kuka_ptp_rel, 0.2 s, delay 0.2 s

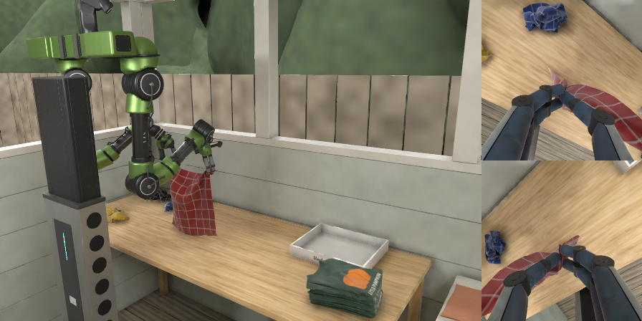R joints 11 -11 137 39 -92 120, 434 -214 1163, 26 0 -97, -52 -84 -13, 0, tips 0 -10 146, 12 6 147, -12 6 147. L joints -23 -7 133 20 -81 141, 434 43 1162, 25 0 -97, 45 -89 12, 0, tips 0 6 146, 12 -5 147, -12 -5 147. Torso joints 835. Base. Camera -890 -1408 1659, 77 59 -25, 60 -80 -2

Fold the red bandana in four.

R: PTP_REL {A1 0.97, A2 0.19, A3 -0.23, A4 0.51, A5 -0.51, A6 -0.61}
R: GRIP(0.1)
L: PTP_REL {A1 -0.06, A2 0.10, A3 -0.13, A4 -0.04, A5 0.04, A6 0.04}
